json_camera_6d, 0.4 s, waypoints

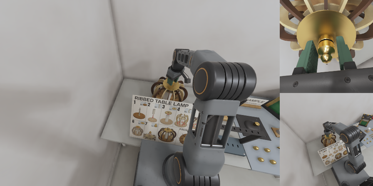R 214 -78 706, 0 61 79, -80 47 -37, 36. Base. Camera 737, 0 -62 -79
{"arm": {"position": [0.214, -0.078, 0.706], "rotation": [0.596, 0.633, -0.494, -0.803, 0.470, -0.365], "gripper": 0.036}, "base": [0.000, 0.000, 0.000]}

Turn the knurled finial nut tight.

{"arm": {"position": [0.214, -0.079, 0.706], "rotation": [0.927, 0.297, -0.230, -0.376, 0.731, -0.569], "gripper": 0.036}, "base": [0.000, 0.000, 0.000]}
